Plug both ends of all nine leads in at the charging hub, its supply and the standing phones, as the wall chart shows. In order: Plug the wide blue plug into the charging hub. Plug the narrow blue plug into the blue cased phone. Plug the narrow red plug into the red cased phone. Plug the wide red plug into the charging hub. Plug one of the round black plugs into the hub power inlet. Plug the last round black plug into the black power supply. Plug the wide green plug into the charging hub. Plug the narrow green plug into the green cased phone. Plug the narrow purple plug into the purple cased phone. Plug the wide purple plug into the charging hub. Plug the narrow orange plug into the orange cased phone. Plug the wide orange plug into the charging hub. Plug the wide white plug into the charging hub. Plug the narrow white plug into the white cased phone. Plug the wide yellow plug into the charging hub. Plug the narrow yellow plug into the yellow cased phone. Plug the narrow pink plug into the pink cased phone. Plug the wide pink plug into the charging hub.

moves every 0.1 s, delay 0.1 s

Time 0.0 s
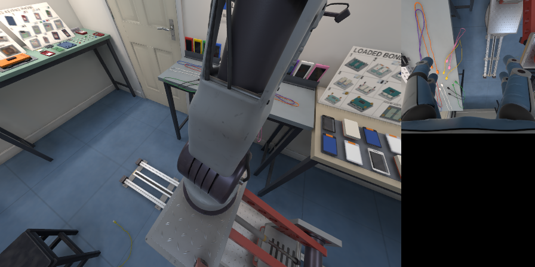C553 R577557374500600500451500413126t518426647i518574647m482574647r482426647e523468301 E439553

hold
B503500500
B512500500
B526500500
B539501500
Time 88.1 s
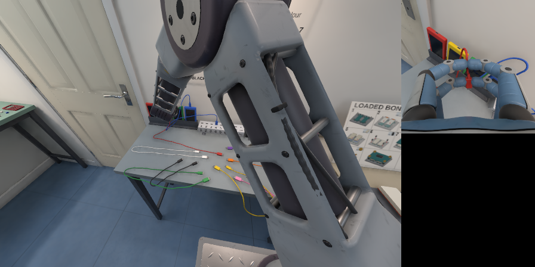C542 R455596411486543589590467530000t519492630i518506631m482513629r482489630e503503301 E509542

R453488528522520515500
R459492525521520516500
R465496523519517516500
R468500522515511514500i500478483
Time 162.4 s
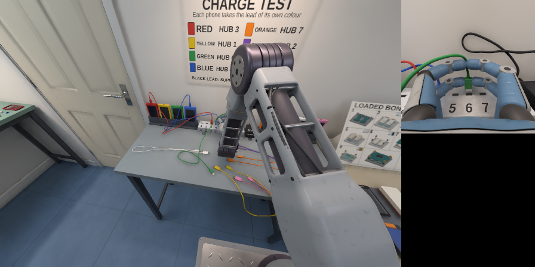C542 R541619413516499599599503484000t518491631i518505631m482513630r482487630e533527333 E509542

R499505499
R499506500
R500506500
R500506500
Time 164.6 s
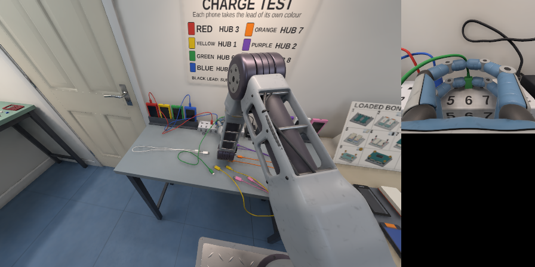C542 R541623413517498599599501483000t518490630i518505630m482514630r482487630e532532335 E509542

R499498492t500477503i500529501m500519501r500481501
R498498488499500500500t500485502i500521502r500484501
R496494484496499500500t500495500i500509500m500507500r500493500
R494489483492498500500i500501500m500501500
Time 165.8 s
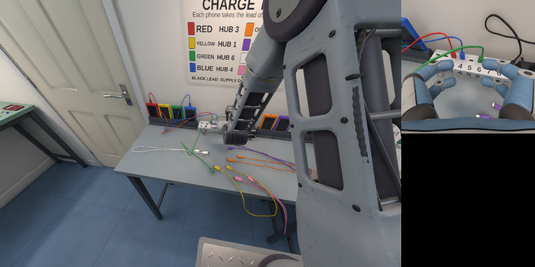C542 R529616391497553585600497506045t519469630i518531631m482531630r482469630e537496308 E509542

R476506446473484494500
R476510444473483492500
R477513443473483491500
R476515444473483490500
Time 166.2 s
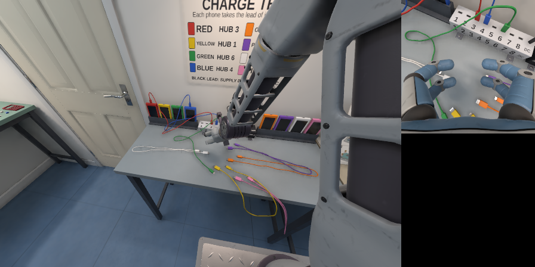C542 R520619368488581558595493530045t519469631i518531631m482531630r482469630e537485293 E509542

R479518449473483488500
R480519455474483487500
R483519465477484487500
R487517475480486489500
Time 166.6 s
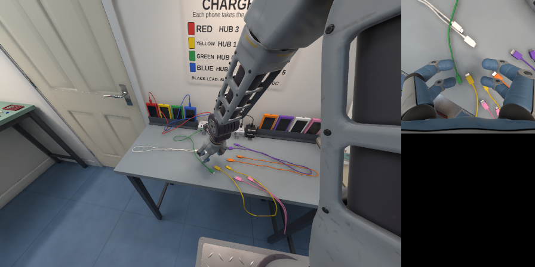C542 R512627347493597523584493553045t519469631i518531631m482531630r482469630e533483289 E509542

R493515487484490491500
R495511494488493493500
R498507499
R499504500
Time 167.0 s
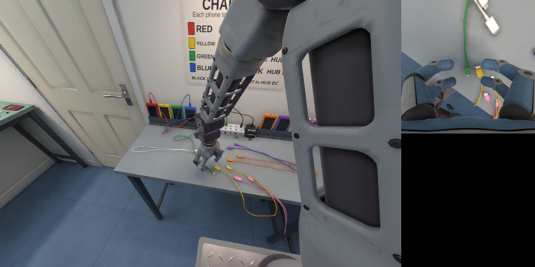C542 R510632341503600503576495565045t519469631i518531631m482531630r482469630e526488294 E509542

R500503500
hold
hold
hold
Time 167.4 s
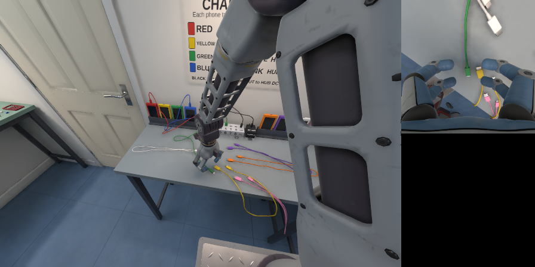C542 R510633341503600503576496565045t519469631i518531631m482531630r482469630e526489296 E509542

hold
R500508500500499499500t500505499i500497500m500497500r500503500
R500515500500497499500t500506499i500495500m500495500r500505500
R500518499500496500500t500506500
R501515499500496501500i500495500m500495500r500505500
R501514499500497500500i500495500m500495500r500504500
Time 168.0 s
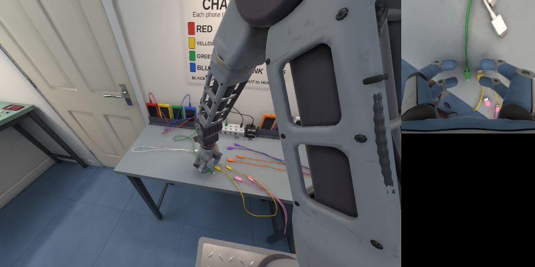C542 R510637341504600503573495568036t519475630i518527630m482527630r482473630e524491299 E509542

R500513499500498500500t500501500i500495500m500495500r500504500
R500511499t500502500i500495500m500495500r500504500
R500509500t500503500i500495500m500496501r500504501
R500508500t500503500i500495500r500504500
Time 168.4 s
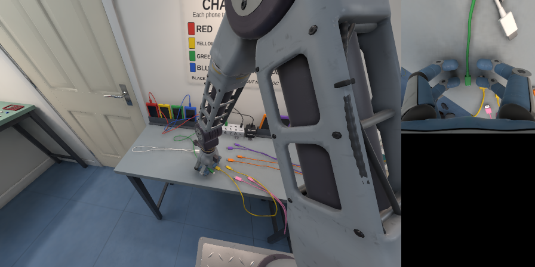C542 R510642341504600503571495570029t519477631i518522630m482521628r482477630e523494302 E509542

R499508499t500503500i500495500r500505500
Rt500504500i500495500r500505500
Rt500504500i500495500r500505500
Rt500504499i500495500r500505500
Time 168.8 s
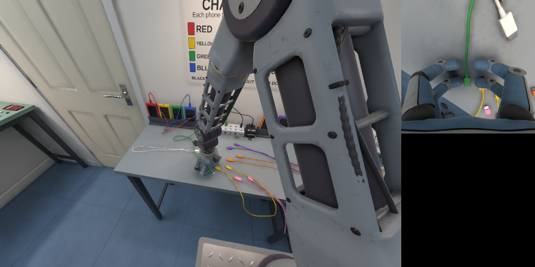C542 R510643341505600503571495570019t519480631i518516630m482519626r482483630e522495303 E509542

Rt500504500i500495500r500505500
Rt500504500i500495500r500505500
Ri500495500r500505500
Rt500504500i500495500m500504504r500505500
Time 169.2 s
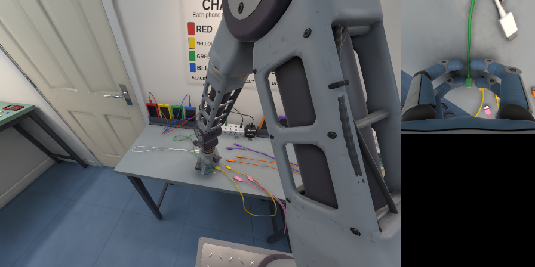C542 R510643341505600503571494570009t519486631i518510631m482519626r482488631e522495303 E509542

Rt500504500i500495500r500505500
Rt500504500i500495500r500505500
Rt500504500i500495500m500504505r500505500
R500506499t500504500i500495500m500505505r500505500
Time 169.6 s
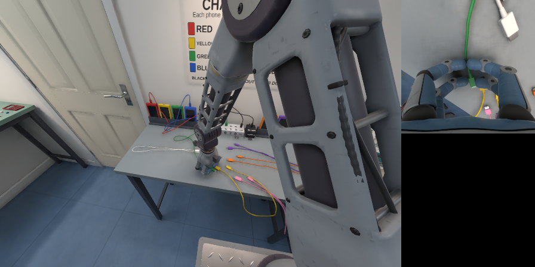C542 R510643341505600503571494570000t519490631i518505631m482521625r482493631e522495303 E509542

Rt500504500i500498500r500500499
Rt500502498i500495497m500501504r500504497
Rt500508494i500486491m500492501r500512492
Rt500513490i500479484m500484496r500519486
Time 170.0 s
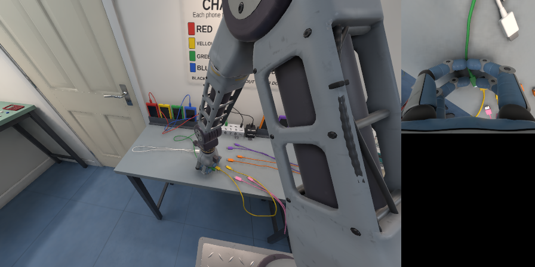C542 R510643341504600503571495570000t519491632i518505631m482521625r482496630e522495303 E509542

Rt500515489i500477483m500483495r500520485
Rt500515489
Ri500477483m500488496r500515489
Rt500515489
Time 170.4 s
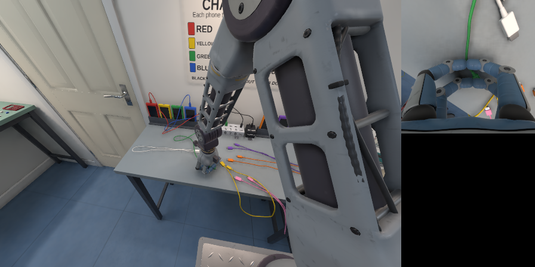C542 R510643341504600503571495570000t519491631i518504630m482515625r482502626e522495303 E509542

hold
Rt500516489i500476483r500515489
hold
hold
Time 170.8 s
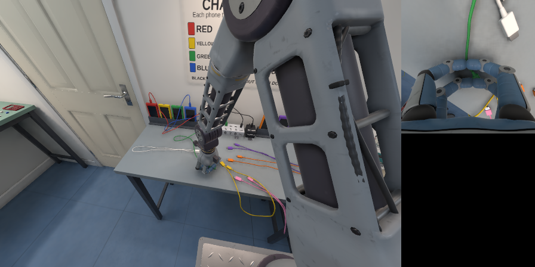C542 R510643341504600503571495570000t519492631i518504630m482514625r482503627e522495303 E509542

Rm500487495
hold
R500500500500500500500
hold
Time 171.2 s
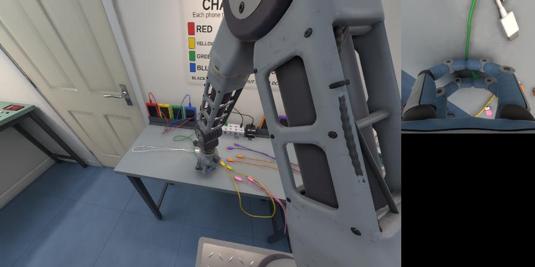C542 R510643341504600504571495570000t519492631i518504631m482514625r482503627e523495303 E509542

Rt500517488r500516489
Ri500478483m500486493r500516488
R500500500
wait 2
Rm500485493
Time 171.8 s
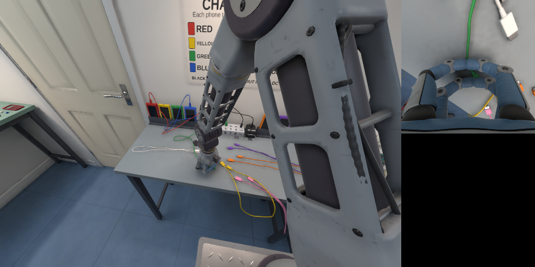C542 R510642341504600504571495570000t519493631i518502630m482515627r482504627e523494302 E509542

R500500500
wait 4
R500503500t500511491i500484487m500489495r500509491
R500506500t500497498i500504497m500501500r500489500
R500507500499500500500t500481499i500524500m500513503r500472503
R500506499t500477501i500529501m500517505r500467504
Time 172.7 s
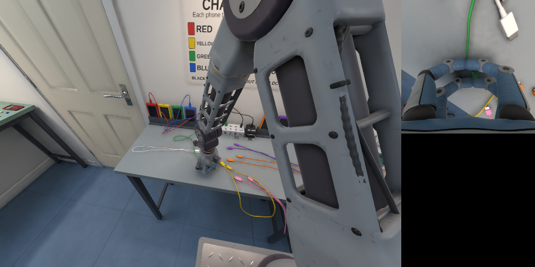C542 R510643341504600504571495570000t519491630i518503629m482514625r482501626e522494302 E509542

Rm500520507r500472503
Rt500487503m500521508r500485501
R501505500t500491503m500520508
Rt499492503m500519508r500496501
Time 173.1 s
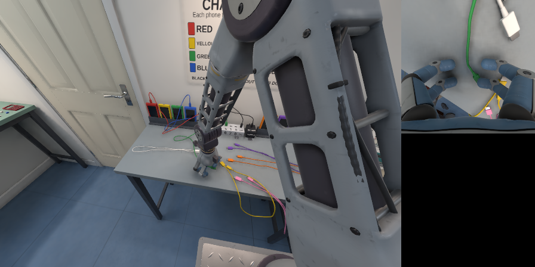C542 R510643341504600503571495570043t519471631i518530631m482525626r482470630e522495303 E509542

R501505500t499495501m500510506r500499500
R500504500t500499501i500497499m500502504r500503499
R500500500t500505500i500491497m500494502r500509497
R500495499t500510498i500486495m500489499r500514495
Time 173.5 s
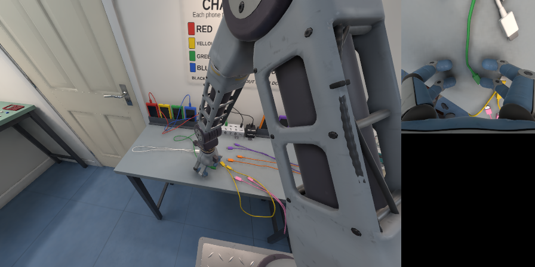C542 R510642341504600503571495570047t518467631i518530630m482529627r482470630e522494302 E509542

R500492499t500501499i500502501m500503504r500498501
R500490500499500501500
R500488501499500502500m500509503
R500485501498500503500i500505501m500504500
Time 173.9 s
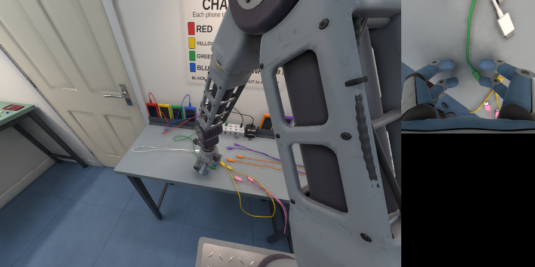C542 R510639341503600502571496570042t518470631i518528630m482529631r482472630e524493300 E509542

R500485500
R500488500498500502500
R500493500
hold
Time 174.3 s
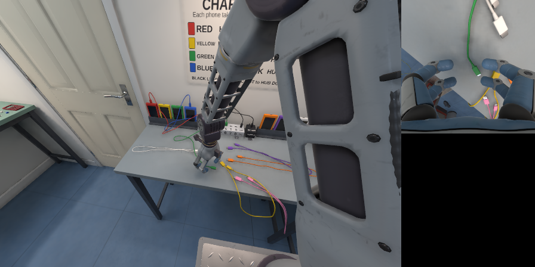C542 R510634341500600500571500570046t518469631i518531631m482531630r482470631e527489297 E509542

hold
R500500500
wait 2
R500500501500495500500
R501500501500490500500
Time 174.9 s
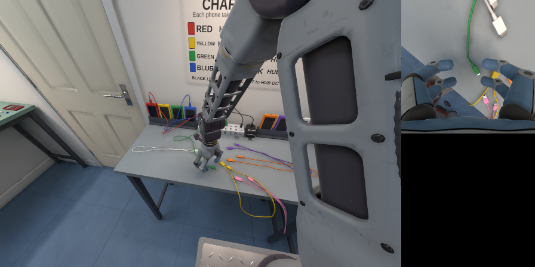C542 R510633341500600500571500570046t518469631i518531631m482531630r482470631e527489297 E509542

R502500502500484500500
R502500502500479500500
R502500503500476500500
R502500503500476500500
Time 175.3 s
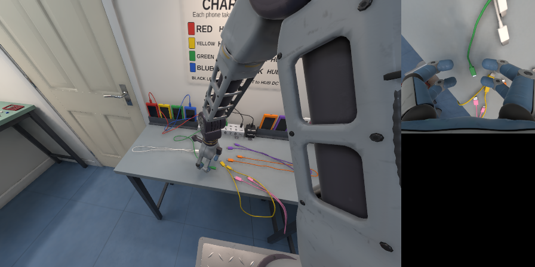C542 R510633342500600500552500586046t518469631i518531631m482531630r482470631e527489297 E509542

R502500502500481500500
R501500501500487500500
R501500500500493500500
hold
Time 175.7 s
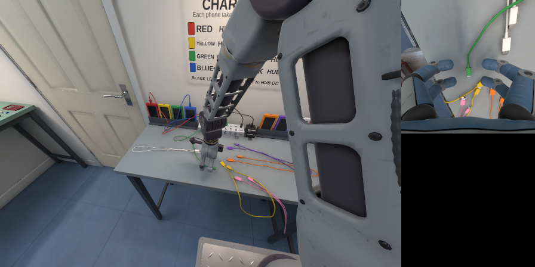C542 R511633342500600500530500595046t518469631i518531631m482531630r482470631e527489298 E509542

R500500500
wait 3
R500506500t500502500i500497500m500497500r500504500
R500513500t500504500i500495500m500495500r500505500
R500516500r500505500
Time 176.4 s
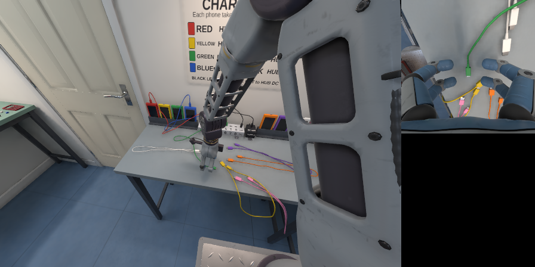C542 R511634342500600500529500596046t518469631i518531631m482531630r482470631e527490298 E509542

R500515500t500504500i500495500m500495500r500505500
R500514500t500504500i500495500m500495500r500505500
R500514500t500504500i500495500m500495500r500505500
R500511500t500503500i500495500m500495500r500505500
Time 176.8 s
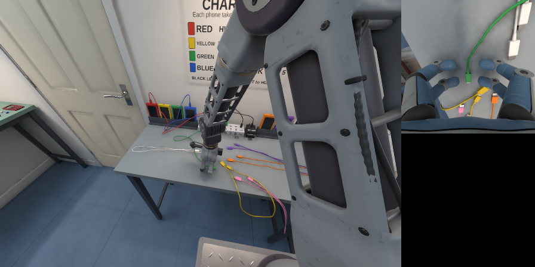C542 R511640342500600499529500596035t518474631i518525631m482525630r482476631e526494302 E509542

R500509500t500503500i500495500m500495500r500505500
R500506500t500503500i500495500m500495500r500505500
R500504500t500503500i500495500m500495500r500505500
Rt500504501i500496501m500496501r500504501
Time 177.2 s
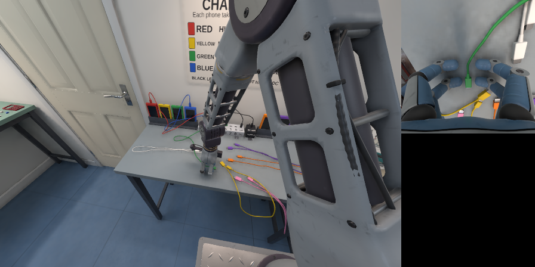C542 R511643342500600500529500596024t518478630i518518630m482519630r482482630e525496305 E509542

R500504500t500504501i500496501m500496501r500504501
Rt500504501i500496501m500496501r500504501
Rt500504500i500495500m500496500r500505500
Rt500504500i500495500m500496500
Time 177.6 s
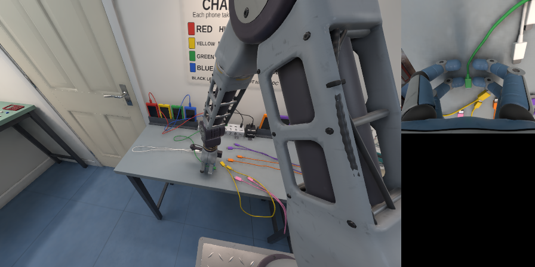C542 R511643343500600500529500596015t518483630i518514630m482514630r482487630e525496305 E509542

Rt500504500i500496500m500500501r500499500
Rt500504501i500496501
Rt500504501i500496501
Rt500504501i500496501m500501501r500499501
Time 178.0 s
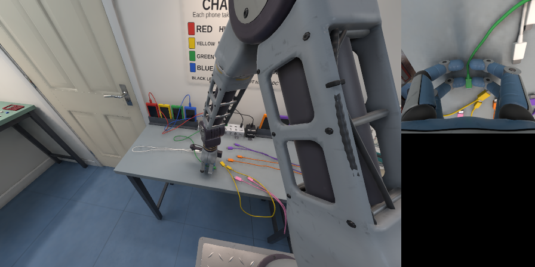C542 R511643343500600500529500596007t518487630i518510630m482514630r482487630e525496305 E509542

Rt500504501i500496501
Rt500503501i500496501
Rt500504501i500495501
Ri500495500
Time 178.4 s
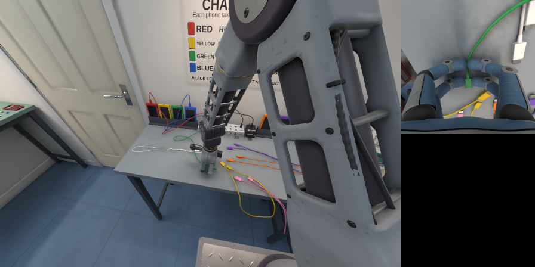C542 R511643343500600500529500596000t518491630i518507630m482514630r482487630e525496305 E509542

Rt500500499i500498500m500499500r500501500
Rt500506496i500490494m500490495r500510495
Rt500511492i500482487m500482489r500518489
Rt500514490i500479484m500479486r500521486
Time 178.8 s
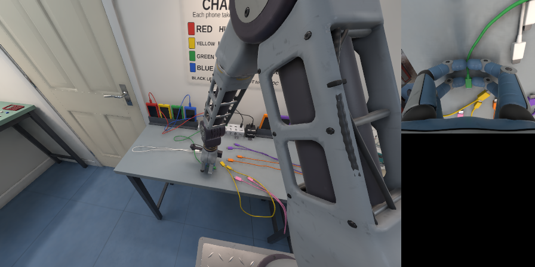C542 R511643343499600500529500596000t518491630i518506630m482513630r482487630e525495305 E509542

Rm500480487r500520487
hold
hold
hold
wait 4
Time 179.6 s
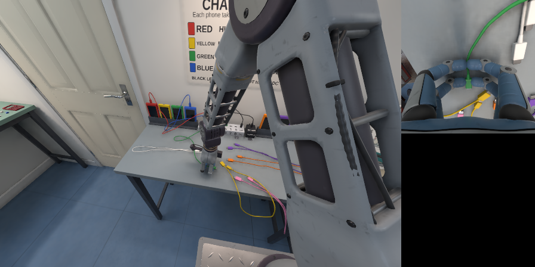C542 R511643343500600500529500596000t518491630i518506629m482512629r482488629e525496305 E509542

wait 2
R499493504503501501500
R497483510507503503500
R495474519513510507500i500479485
R492473527518517510500
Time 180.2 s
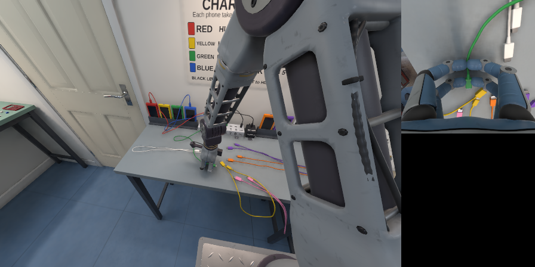C542 R510639345497600506532495595000t518491630i518505630m482512629r482488629e526493302 E509542

R489472533522521513500
R484472539523521513500
R481470544524520513500
R478469548524519513500
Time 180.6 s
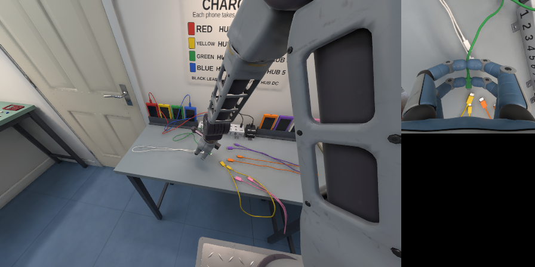C542 R505628360486592537559477577000t518491630i518505630m482512629r482488629e529488295 E509542

R476469550524518513500
R473470551524517513500
R471471550524516512500
R470471549524516512500m500479487
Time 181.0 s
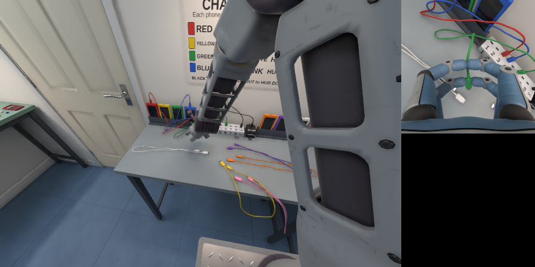C542 R495615382485572568580468550000t518491630i518505630m482512629r482488629e525488295 E509542

R469472549524516513500
R468472549525516514500
R468474546525517514500t500514491
R468475543526517514500
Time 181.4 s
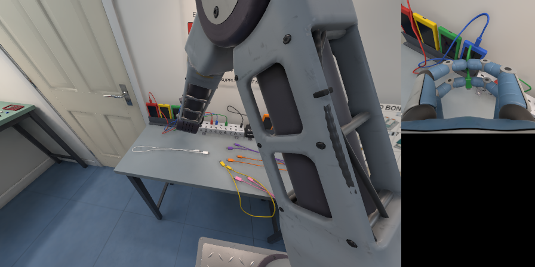C542 R483602402493543590594473520000t518491630i518505630m482512630r482488630e515495300 E509542

R469479538526517514500
R472482534525517514500t500514490r500521486
R474486530522514512500
R476489528518510510500i500478483
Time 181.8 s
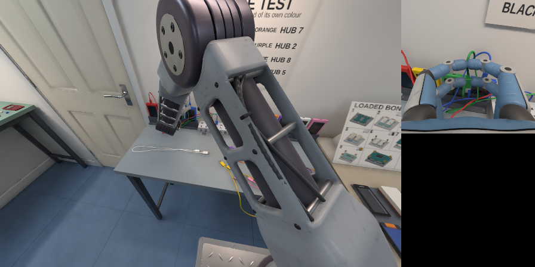C542 R472593417511511599599490490000t518492630i518506631m482512630r482488630e501510307 E509542

R481495525512505507500
R488500521507502504500
R495504512503500502500
R498505505
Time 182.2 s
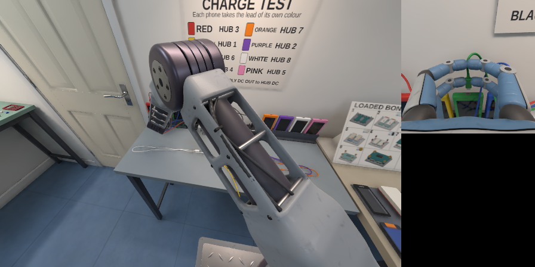C542 R466591427518498598598500482000t518492630i518505630m482512630r482488630e494523313 E509542

R500503500
R500503500
R500502500
R500502500
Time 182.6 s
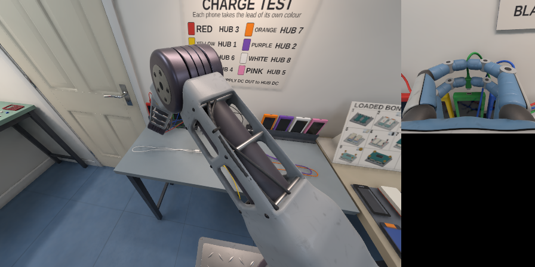C542 R466592427517497599599501483000t518492630i518505630m482512630r482488630e493525314 E509542

hold
R500501500
Ri500478484
R500501500
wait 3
R500501500
R500503499500500499500
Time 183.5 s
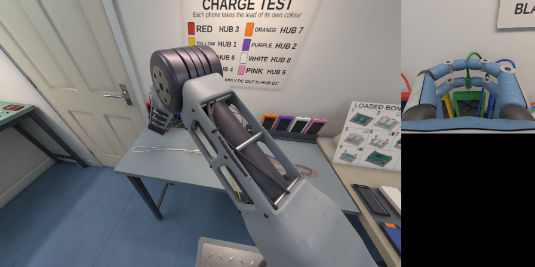C542 R466593427517497599599501483000t518492630i518505631m482512630r482488630e493525314 E509542

R500504499
R500505499
R500506500
R500507500
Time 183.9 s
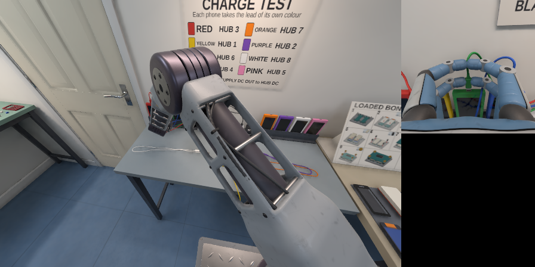C542 R466594427517497599599500483000t518492630i518505631m482512630r482488630e493526314 E509542

R500507500
R500508500
R500509500
R500510499
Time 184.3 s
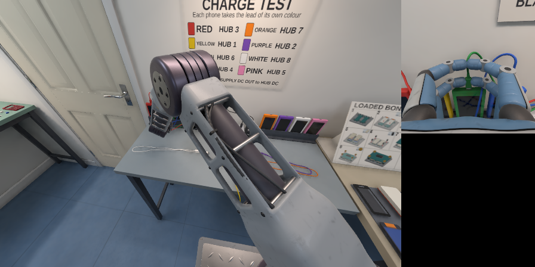C542 R466596427517497599599500483000t518492630i518505631m482512630r482488630e492528315 E509542

R500512499
R500514500m500479486
R500513500
R500515500
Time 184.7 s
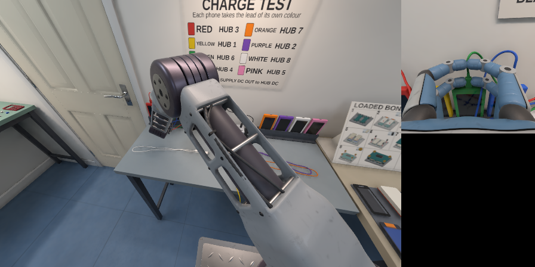C542 R465597427517496598599500483000t518492630i518505631m482512630r482488630e492529316 E509542

R500517499i500478483
R500500500500500500500t500515489
R501499500499500500500
hold
